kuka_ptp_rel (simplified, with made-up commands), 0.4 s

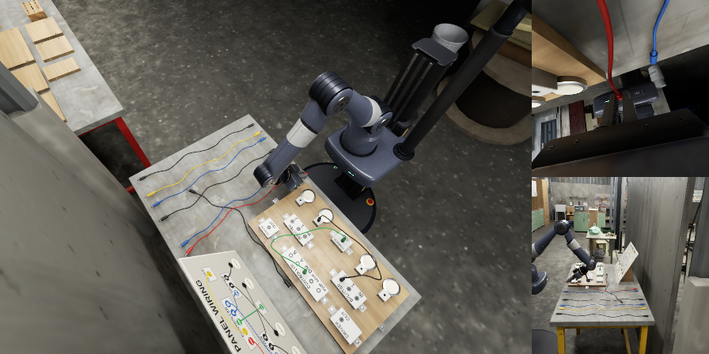R joints 4 54 83 2 94 1, 368 -16 64, -78 10 -62, -12 -99 -1, 10. Torso joints 530. Base. Camera 841 326 1008, -32 -39 -87, -80 60 3

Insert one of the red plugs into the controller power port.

PTP_REL {A1 -6.16, A2 -21.58, A3 12.74, A4 3.35, A5 -3.41, A6 1.95}
GRIP(0.0)
